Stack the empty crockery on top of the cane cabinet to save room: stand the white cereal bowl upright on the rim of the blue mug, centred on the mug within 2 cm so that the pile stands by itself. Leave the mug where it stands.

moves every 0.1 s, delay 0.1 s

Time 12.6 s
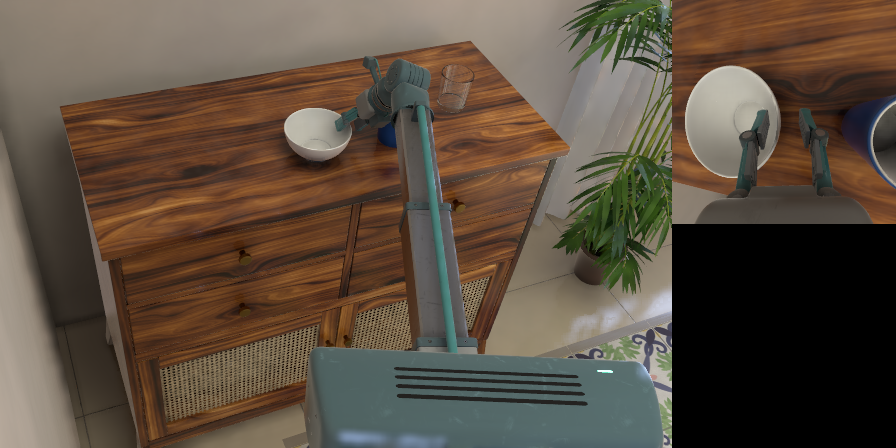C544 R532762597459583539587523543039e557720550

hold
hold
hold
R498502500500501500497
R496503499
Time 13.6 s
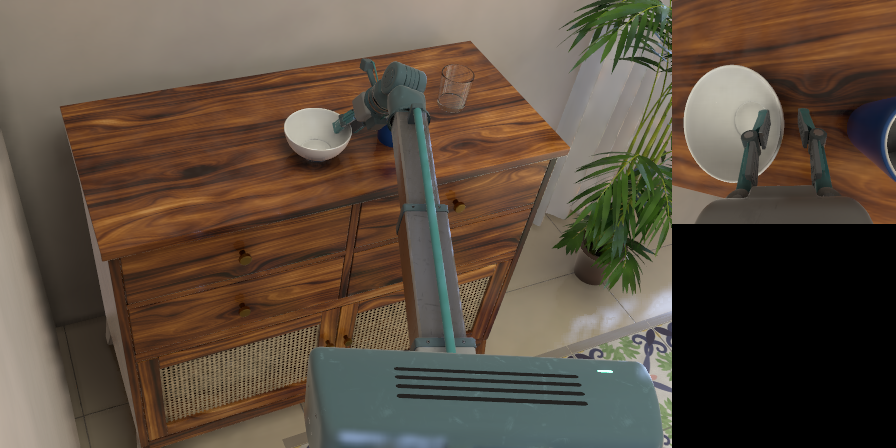C544 R530763596459583539588523542036e555721550

hold
R500500500500500500464
hold
hold
hold
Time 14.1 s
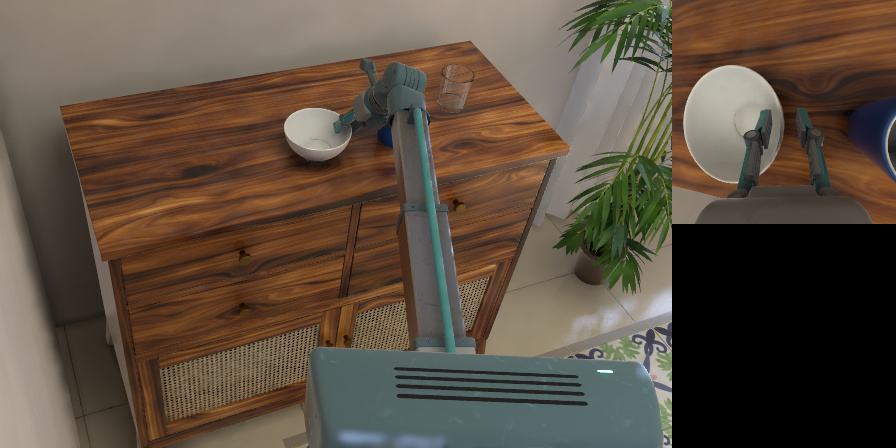C544 R530763596459583539588523542021e555721550

hold
hold
hold
hold
R500497500
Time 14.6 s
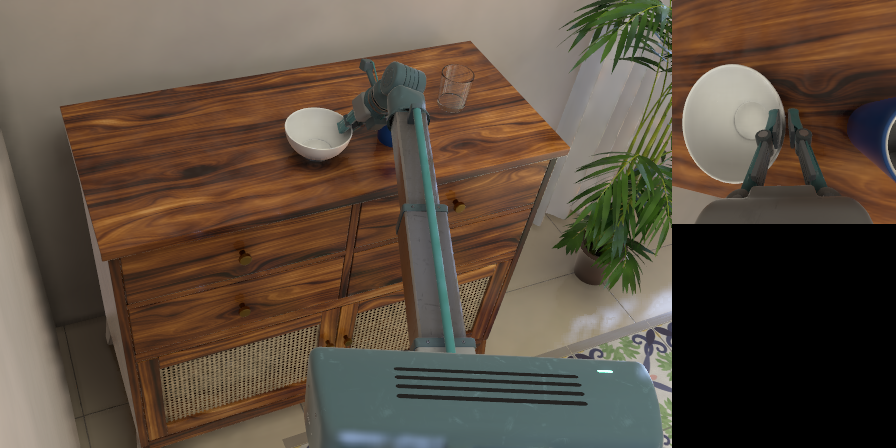C544 R530763596459583539588523543010e555721550

R500492500
R500481500500501501500
R500467499
R501453499500502501500
R503443500500503501500
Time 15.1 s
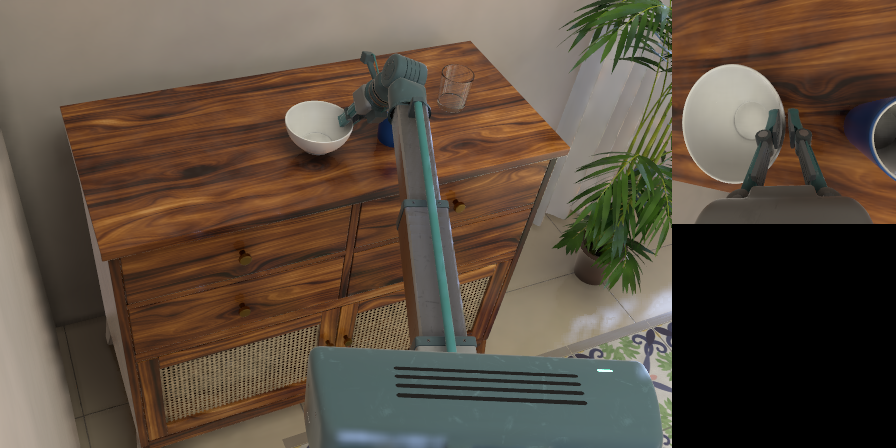C544 R530755596460583540588523542010e555713549

R505442500500504501500
R507447501500504502500
R509459501500503501500
R510471501500502501500
R509482501
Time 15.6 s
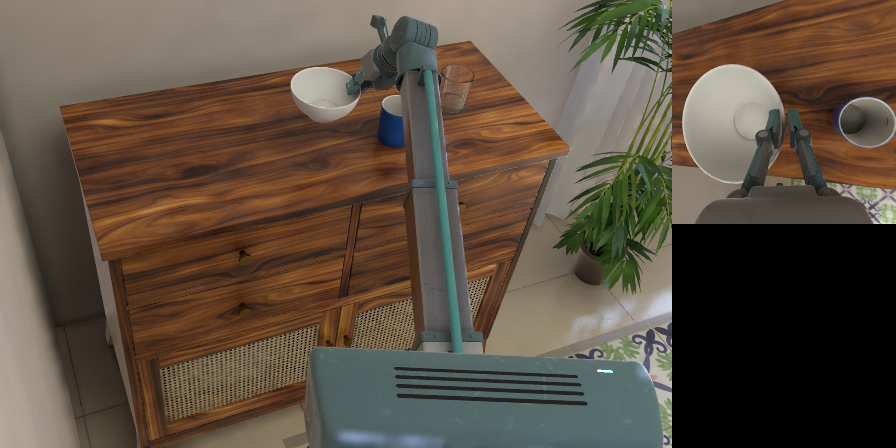C544 R533735597462582542590523537010e557695549

R506490500
R503495500
hold
hold
hold
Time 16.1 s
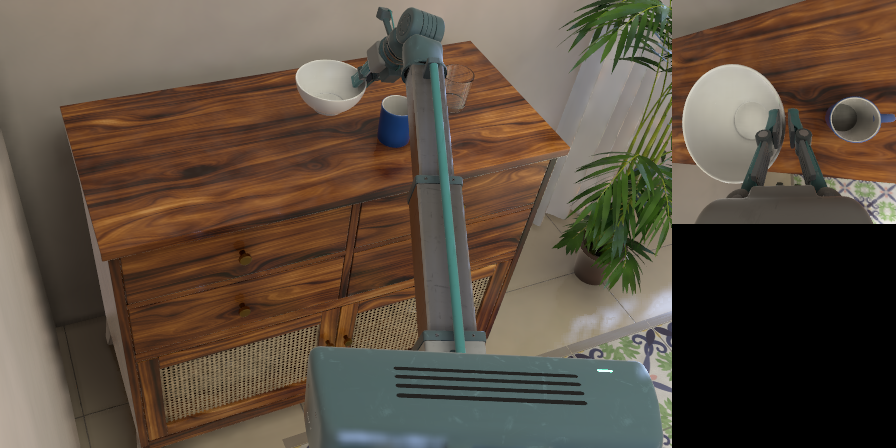C544 R535732597462582542590523537010e558693549

hold
hold
R506499501500501501500
R513499503500502501500
R525499507500504501500
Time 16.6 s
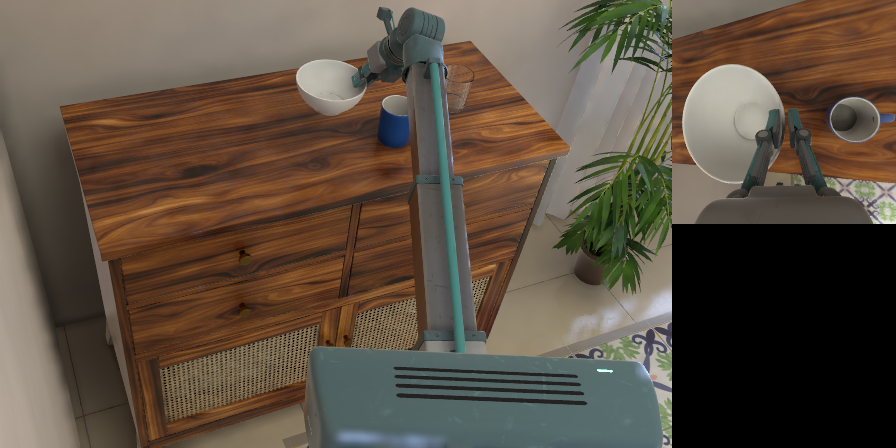C544 R536732597462582542590523536010e559693550

R536499510499505501500
R549499514499507500500
R559499517500508500500
R563498518500509499500
R564498518500509499500
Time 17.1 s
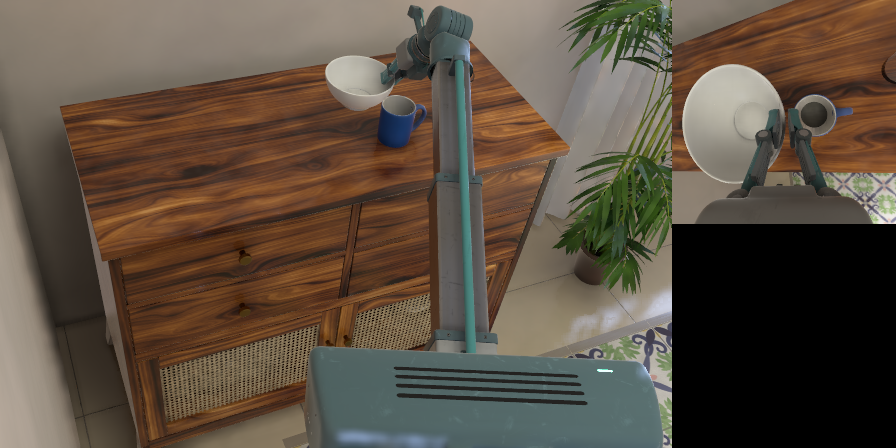C544 R556732604467583546593523527010e575693554

R560499517500508499500
R554501516500506500500
R543507512
R531513509
R518516505
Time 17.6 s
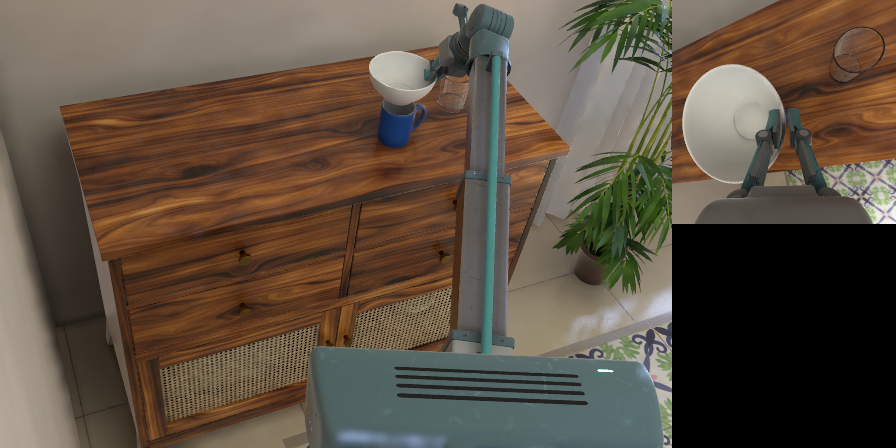C544 R578735610471583548596522520010e591694559

R509516502
R503512500
R501509499
R500505499
hold
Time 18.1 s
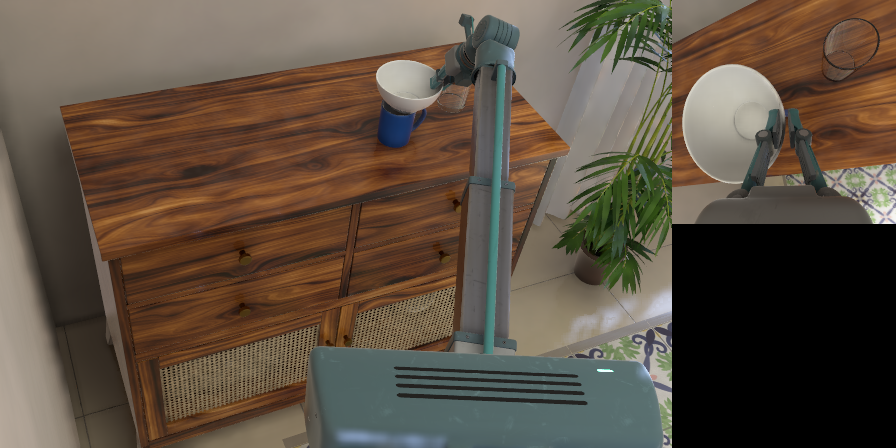C544 R580740611471583548596522520010e593699559

hold
R500501500
hold
hold
R500499500500500501500
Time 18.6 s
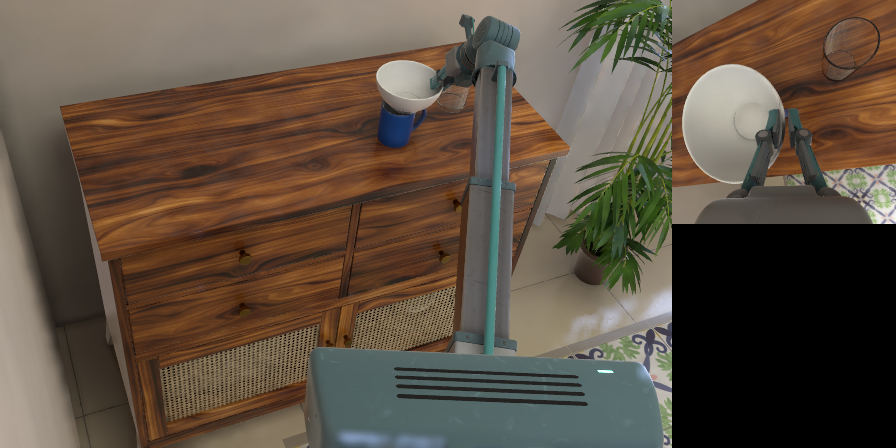C544 R580740611471583548596522520010e593699559

hold
hold
hold
R500500500500500500526
hold
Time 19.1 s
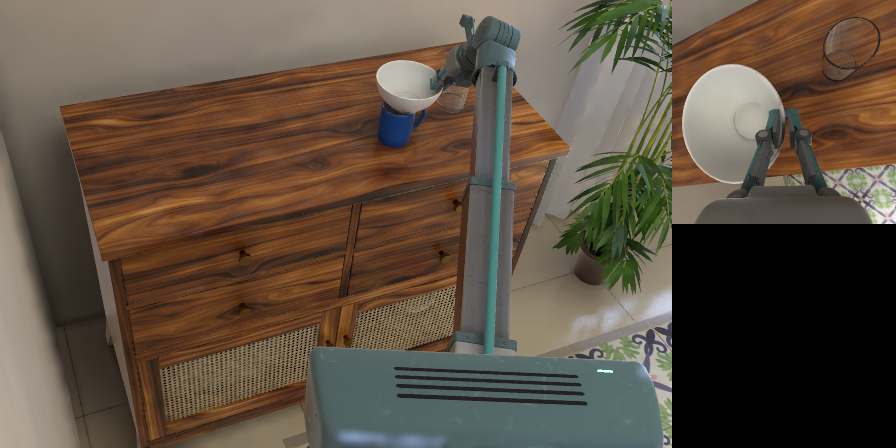C544 R580740611471583548595522520011e593699559

hold
hold
R500500500
hold
R500498499
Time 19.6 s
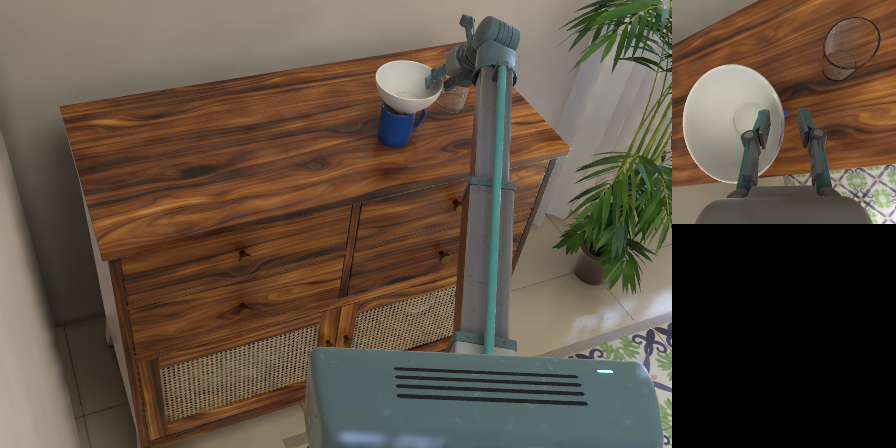C544 R580740611471583548595522520036e594699559

R502493495500500499500
R506484490500500499509
R511470482
R514457476500500500519
R516447472
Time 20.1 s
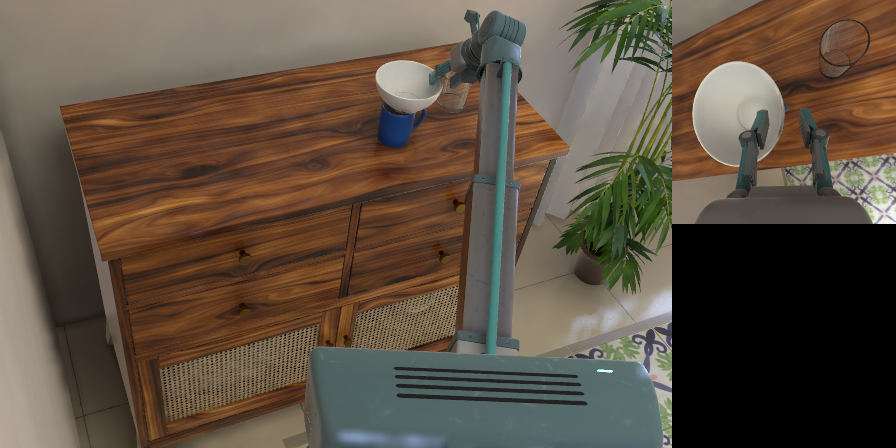C544 R583731606472583548596521520050e596692555

R516444471500499500510
R515447473
R513455478
R509467483500499500500
R506478489
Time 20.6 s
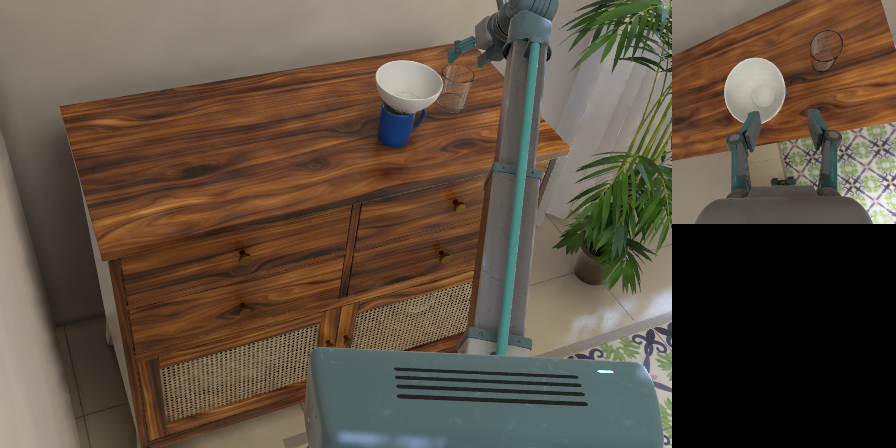C544 R589710595471583548596521521060e601673545

R503488494
hold
hold
R500499500
hold
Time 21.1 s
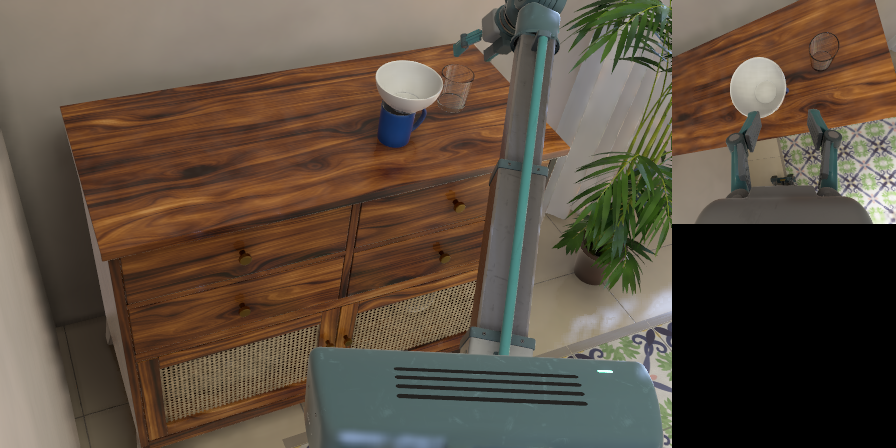C544 R590707594471583548595521521060e602671544

hold
hold
hold
hold
hold
